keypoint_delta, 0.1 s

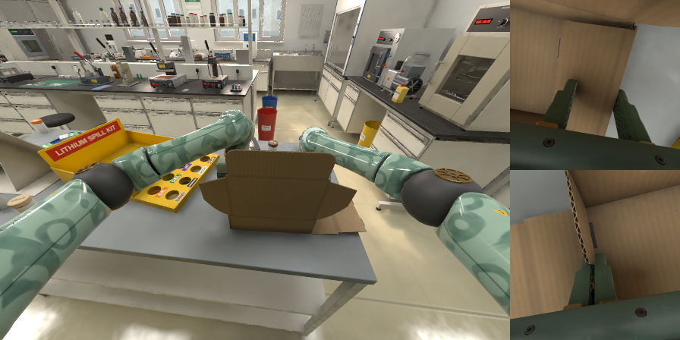R 166 436 341, -3 87 -49, -100 0 7, 2. L -46 387 356, -1 99 -13, -100 0 7, 43. Base. Head 6 39. Camera 1305, 0 63 78, 100 0 0

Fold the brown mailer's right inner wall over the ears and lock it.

R501506500494499497503499497 L499523502504499497495499498 B500500500 E499500
